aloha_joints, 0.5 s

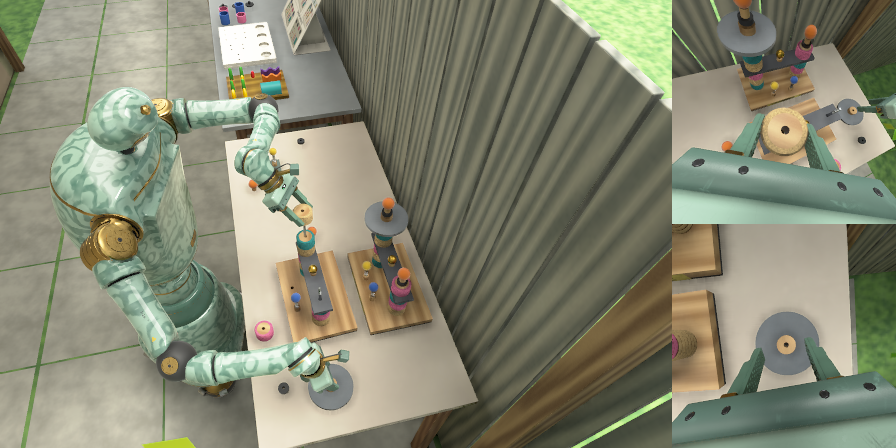R joints 52 47 -33 71 88 -92 11, 602 -423 97, 32 13 -94, 38 -93 0, 56. L joints 100 12 -80 106 90 -108 107, 521 -46 325, 61 -20 -77, -32 -95 -1, 54. Torso joints 305. Base. Camera 625 -856 1309, -1 62 -79, 100 2 0
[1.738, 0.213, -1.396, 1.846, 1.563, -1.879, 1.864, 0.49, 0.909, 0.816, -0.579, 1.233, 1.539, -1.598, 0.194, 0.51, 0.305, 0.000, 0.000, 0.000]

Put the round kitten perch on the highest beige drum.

[1.622, 0.224, -1.461, 1.868, 1.400, -1.815, 1.864, 0.39, 0.852, 0.745, -0.583, 1.100, 1.438, -1.436, 0.063, 0.51, 0.305, 0.000, 0.000, 0.000]
